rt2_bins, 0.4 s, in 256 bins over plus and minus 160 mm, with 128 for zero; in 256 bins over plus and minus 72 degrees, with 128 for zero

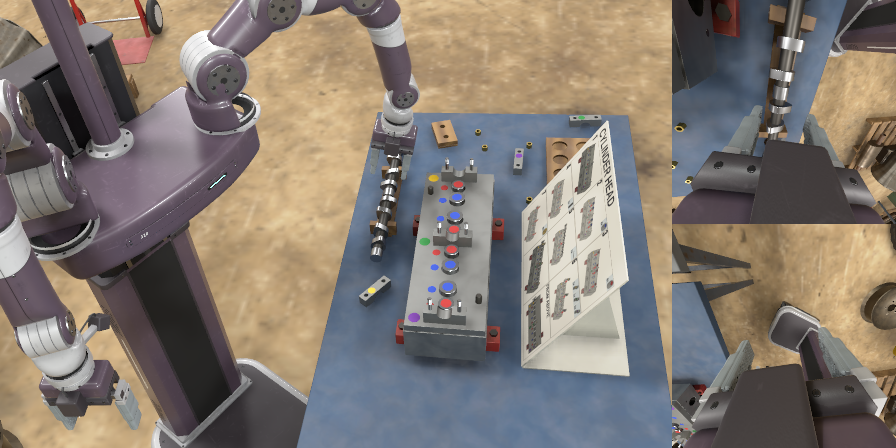R 283 -332 231, 1 0 -100, -79 -61 0, 94. L 176 507 88, -16 -11 -98, -85 -50 19, 61. Base. Camera 1046 -472 1196, -53 48 -69, 75 65 -12

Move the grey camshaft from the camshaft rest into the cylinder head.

0 128 128 128 128 128 128 0 123 129 120 128 130 128 91 128 128 128
